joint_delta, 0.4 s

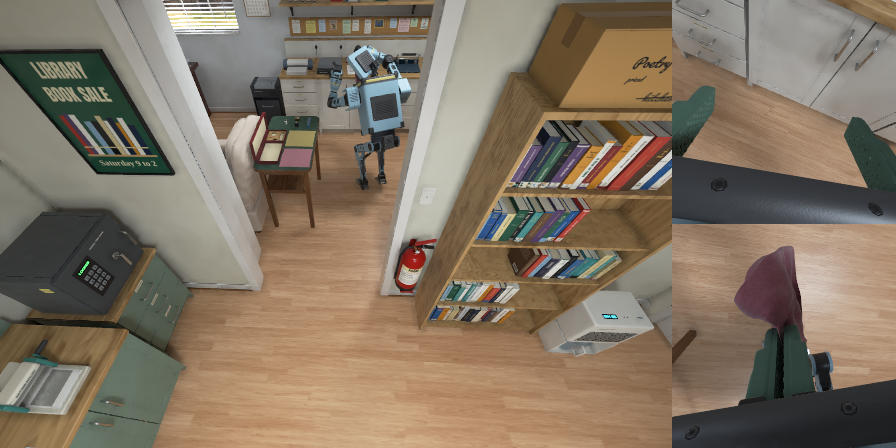R joints 150 3 -89 63 -75 107 -119, 564 -15 231, 7 -11 -99, 0 -99 11, 3. L joints 91 14 -17 107 22 -106 17, 658 203 188, 76 -10 -64, -14 -99 -1, 108. Torso joints 281. Base. Camera -2241 1106 1430, 62 -18 -77, -31 -95 -2

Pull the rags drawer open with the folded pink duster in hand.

R500500500501500500501497 L499501501502500499500500 B591479565
